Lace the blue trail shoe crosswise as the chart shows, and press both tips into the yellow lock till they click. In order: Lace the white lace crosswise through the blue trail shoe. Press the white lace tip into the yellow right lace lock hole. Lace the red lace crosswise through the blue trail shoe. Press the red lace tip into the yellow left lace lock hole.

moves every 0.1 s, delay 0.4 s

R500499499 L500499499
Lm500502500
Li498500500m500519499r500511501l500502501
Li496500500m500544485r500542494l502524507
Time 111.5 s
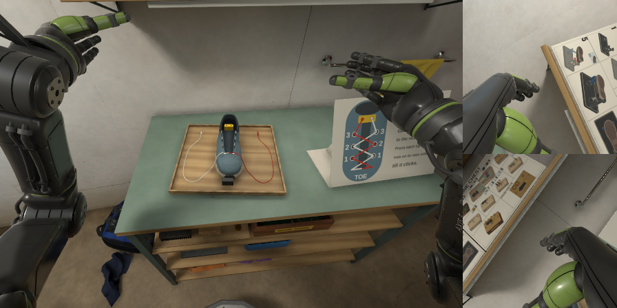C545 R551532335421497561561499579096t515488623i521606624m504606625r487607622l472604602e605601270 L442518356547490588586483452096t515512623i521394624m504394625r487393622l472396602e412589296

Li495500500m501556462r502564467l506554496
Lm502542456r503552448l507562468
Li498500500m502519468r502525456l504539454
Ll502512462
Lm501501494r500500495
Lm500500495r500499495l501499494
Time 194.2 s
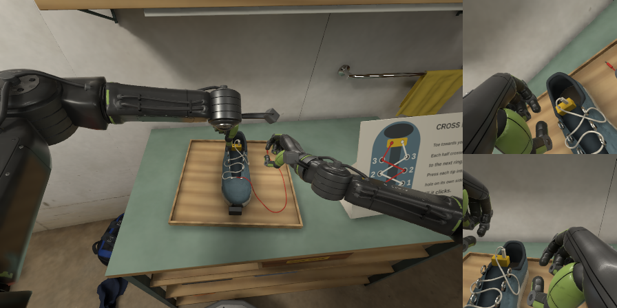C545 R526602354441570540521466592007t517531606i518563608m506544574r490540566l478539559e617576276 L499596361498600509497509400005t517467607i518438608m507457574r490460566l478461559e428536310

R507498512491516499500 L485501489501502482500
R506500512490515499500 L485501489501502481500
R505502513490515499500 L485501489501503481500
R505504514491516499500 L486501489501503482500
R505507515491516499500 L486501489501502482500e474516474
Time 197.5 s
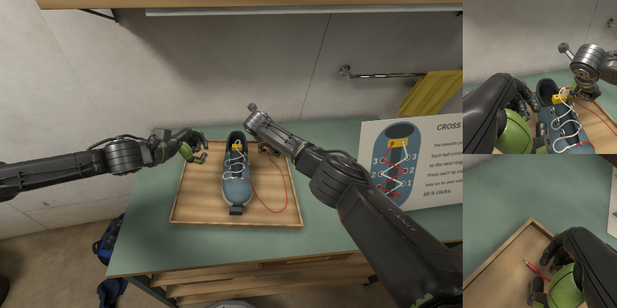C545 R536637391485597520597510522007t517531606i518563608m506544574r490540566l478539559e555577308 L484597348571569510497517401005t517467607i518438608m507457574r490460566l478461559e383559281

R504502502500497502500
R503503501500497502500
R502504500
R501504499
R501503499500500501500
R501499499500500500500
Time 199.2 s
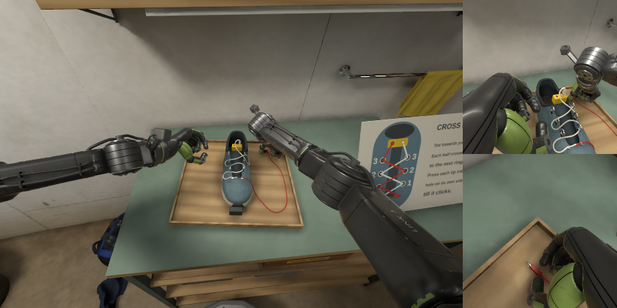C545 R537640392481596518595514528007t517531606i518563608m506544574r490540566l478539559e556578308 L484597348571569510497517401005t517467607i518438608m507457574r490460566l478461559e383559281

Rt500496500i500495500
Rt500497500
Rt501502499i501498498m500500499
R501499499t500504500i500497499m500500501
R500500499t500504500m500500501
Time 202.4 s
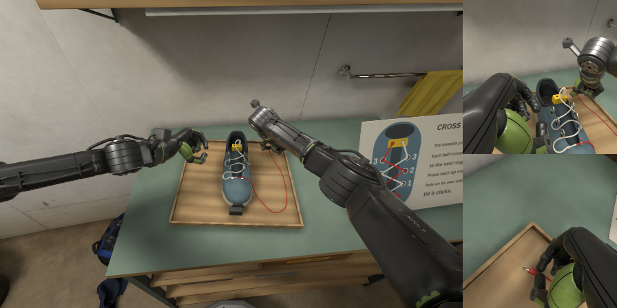C545 R537632390481596518595514528000t516536606i519553609m507544567r490541559l478540554e561576308 L484597348571569510497517401005t517467607i518438608m507457574r490460566l478461559e383559281

R487490461504486487500
R486491461505486487500t504517490i504482485m500500499
R486492461505487487500e506498499
R486491462505487487500e502490503
R485490463505486487500t505519489i505481483m500500499r500501499l500500499e498469509
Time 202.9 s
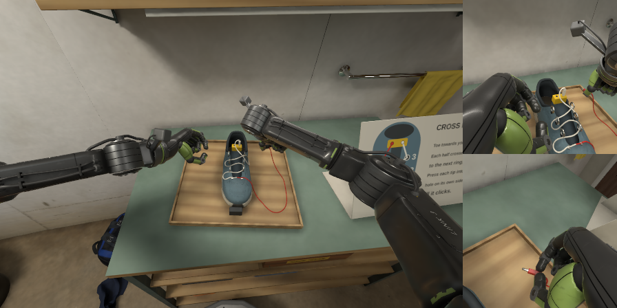C545 R533617373491597523591498542000t516537606i519553609m507545565r490542558l479541553e575575306 L484597348571569510497517401005t517467607i518438608m507457574r490460566l478461559e383559281

R485491463506486488500e490451513
R486492463506487488500t505520488i505480482m500500499e479444513
R483498470506488487500e467453512
R478505482507488488500e457472508
R474513494507490490500e458492506
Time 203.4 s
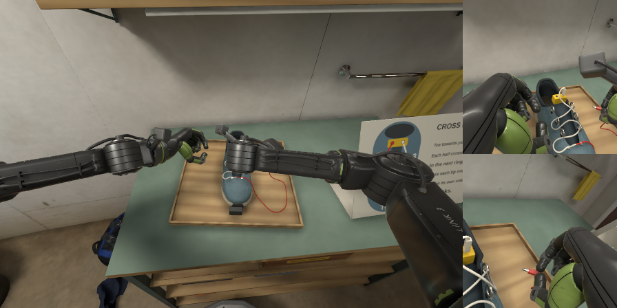C545 R525612353507594533574473562000t516537606i519553609m507545564r490542558l478541552e578569307 L484597348571569510497517401005t517467607i518438608m507457574r490460566l478461559e383559281

R472516505507491492500e459505501
R477517510505492495500
R485511512502492498500
R492504513500492500500
R496501512498493501500
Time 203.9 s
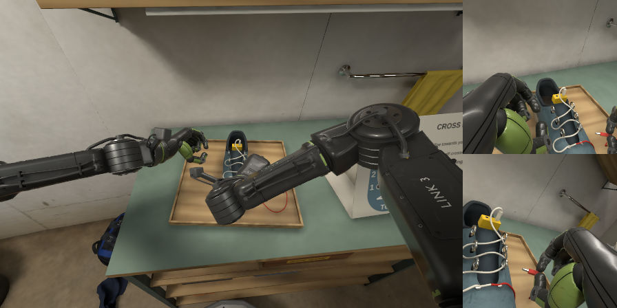C545 R515613341518586548550450571000t516537606i519553609m507545564r490543557l478541551e561551312 L484597348571569510497517401005t517467607i518438608m507457574r490460566l478461559e383559282

R499499508498495501500
R500498503
hold
hold
L501500499i500501500
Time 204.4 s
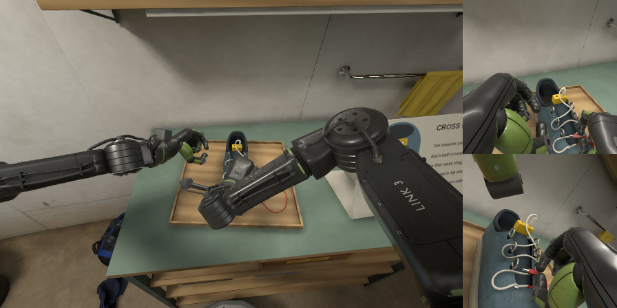C545 R507619348514584553537446576000t516537606i519553609m507545564r490543557l478541551e555553312 L484597348571569510497517401005t517467607i518438608m507457574r490460566l478461559e383559281

R501500499501499501500 L502503500503500498500t500499499i500502499
R500500499 L504507500506499495500t501495497i501505497m500500498r500500498l501499498
R500500499500498502500 L505512500509499492500t500499499i500502499m499500500r499500500l501500500
R500499500500498504500t506520489i505479481m500500499r500500499 L506516501512499490500t501496498i501504498m500500498r500500498l500500499
R500500500501497504500 L507518501514499489500t500502502i500498502m500500502r500500502l500500501
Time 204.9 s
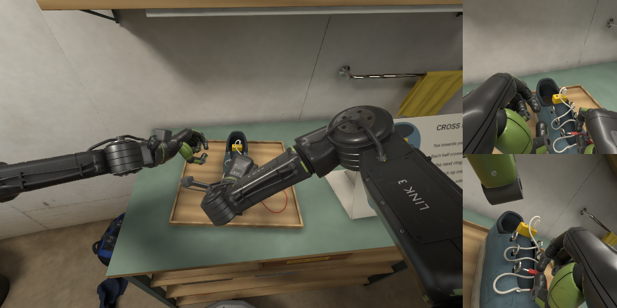C545 R507619349512584553536447577000t516537606i519553609m507545564r490543557l478541551e556552312 L484597348572569510497517402005t517467607i518438608m507457574r490460566l478461559e383559281

R500501500501497504500 L508519501515498489500t500499500i500501500m500500501r500500501
R500500500500497504500e510507499 L509519501515498489500t499502502i499498502e511541484
R500500500500498503500 L509520502514499489500e533572464
R501500500501499502500e508510499 L513523502513500490500e529561469
R500500499501499502500e507511499 L510531502509497491500t500501500e559580450
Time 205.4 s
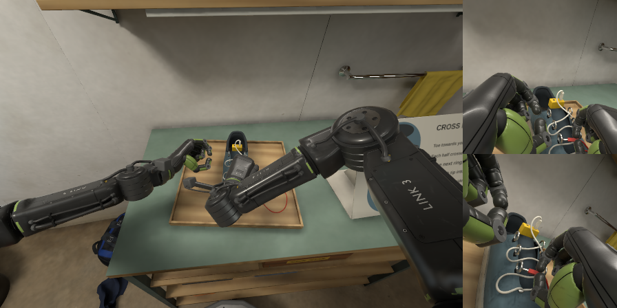C545 R506619349507584554536448577000t516537606i519553609m507545563r490543556l478541551e558552312 L487604349580555522502534406000t518464605i519442606m506457572r490460565l479461558e385579275

R499499500e504509499 L513527502507498494500
R499500500e501509499 L511527500
L507511500
hold
hold
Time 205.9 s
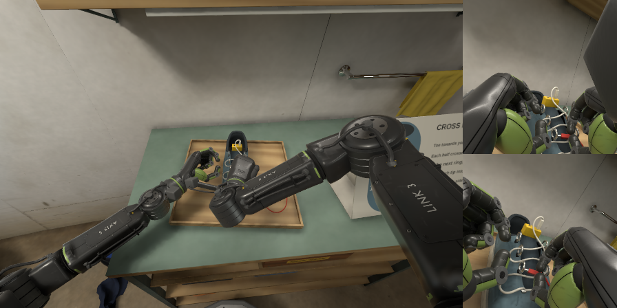C545 R505619349500584554536449578000t516537606i519553609m507545563r490543556l478541551e562556312 L493614352588534533512552415002t517466606i518440608m506457574r490460566l479461559e400609262

L501499499
R501499499499500500500
R501498500497498501500
R500498502494496502500
R499498502492494503500
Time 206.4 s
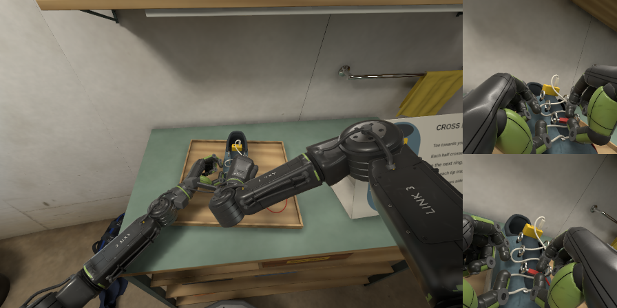C545 R504620350500584554536449578000t516537606i519553609m507545563r490543556l478541551e563558312 L495619352588532536514553417002t517466606i518440608m506457574r490460566l479461559e412620255

R498497502492492503500
R498498503495490502500
R497499503497489501500
R496499502498487500500
R500499498501503500500
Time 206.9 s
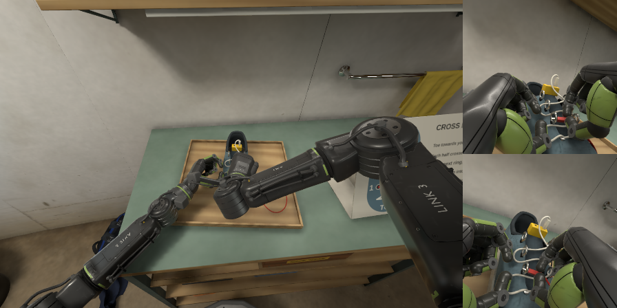C545 R504620350494589546531458585000t516536607i519553609m507545563r490543556l478541551e567556311 L495619352588532536514553417002t517466606i518440608m506457574r490460566l479461559e412620255

hold
hold
hold
hold
R500499500
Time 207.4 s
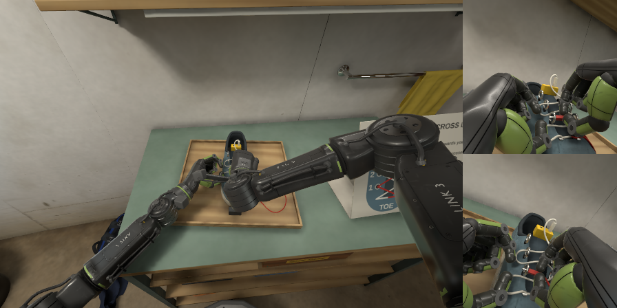C545 R503620351490590542525461589000t516536607i519553609m507545563r490543556l478541551e572554310 L495619352588533536514553417002t517466606i518440608m506457574r490460566l479461559e411620255

R500499500500499500500
R500499501500497500500
R500498501501494500500t507520489i506479480e506494499
R501498501501492500500
R501498502501492500500
